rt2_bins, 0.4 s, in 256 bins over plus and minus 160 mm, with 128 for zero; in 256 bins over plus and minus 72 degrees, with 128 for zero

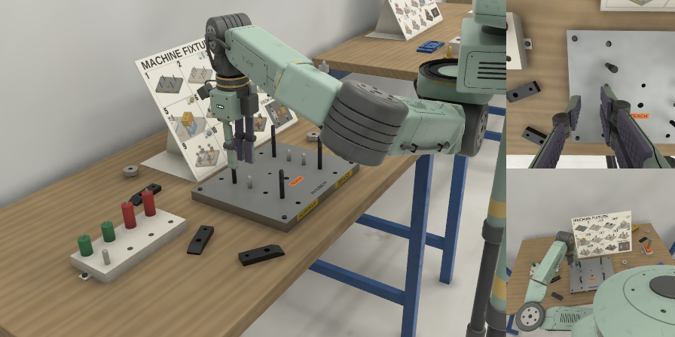R 620 96 110, 0 0 -100, -29 -96 0, 26. Base. Camera 241 1002 581, 32 -83 -45, -94 -33 -6

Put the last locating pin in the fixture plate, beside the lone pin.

0 162 196 129 128 128 128 199 128 128 128
